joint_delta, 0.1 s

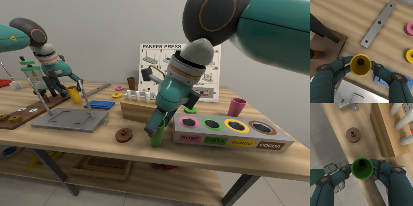R joints 63 32 -56 109 60 -85 105, 405 20 75, 14 30 -95, 90 -43 -1, 33, tips 0 -25 145, 12 26 146, -12 25 146. L joints 52 52 -27 68 -131 78 -58, 620 437 76, 37 12 -92, 32 -95 0, 34, tips 0 25 144, 12 -26 146, -12 -25 146. Torso joints 484. Base. Head 5 30. Camera 198 8 265, 86 8 -50, 9 -100 0

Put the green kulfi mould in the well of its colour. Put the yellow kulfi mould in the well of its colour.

R502500502502501498501485t500518494i500485496m500486496 L502500500499502502499485t500483494i500514496m500513496
